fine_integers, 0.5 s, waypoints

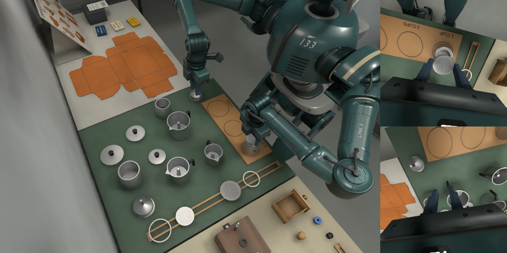R 399 -131 964, 0 0 -100, 0 100 0, 26. L 300 122 889, -15 0 -99, 1 100 0, 50. Base. Camera 750 447 1674, -28 -50 -82, -87 49 0
39881,-13083,96419,45,-31397,78,2646,30023,12234,88899,-143,-29887,27,4964,0,0,0

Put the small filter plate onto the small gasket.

39879,-13103,96412,17,-31416,70,2646,29501,12040,88222,-155,-29913,56,4383,1,5,-2
